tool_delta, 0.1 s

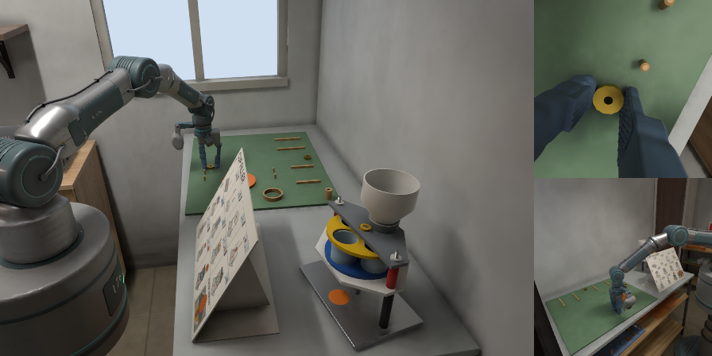R -243 709 1369, 0 100 0, -99 0 -12, 29. Base. Camera 733, -1 49 87, 100 1 0

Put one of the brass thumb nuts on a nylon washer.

R500501494500500500471 B500500500
